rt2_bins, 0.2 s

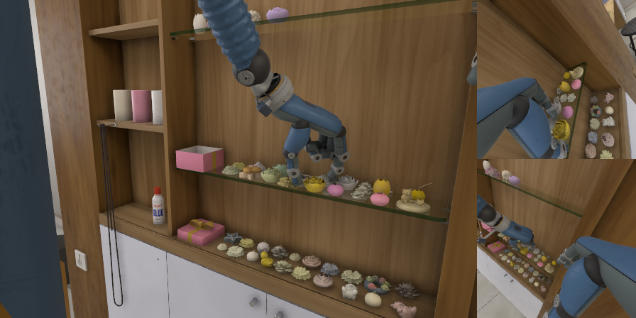R 649 -273 531, -7 25 -97, 97 26 0, 154, tips 26 -17 196, 37 167 198, 7 168 200, -22 168 194. L 864 57 295, 28 10 -96, -66 74 -12, 40, tips 27 -29 198, 26 -120 200, 11 -70 120, -19 -64 106. Camera 116 -226 509, 80 56 -22, 57 -82 0

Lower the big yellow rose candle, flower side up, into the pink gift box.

0 128 128 128 128 128 128 0 128 128 128 128 128 128 128 128 128 128 128 128 128 128 124 128 128 128 190 128 128 128 128 128 128 128 128 128 128 128 128
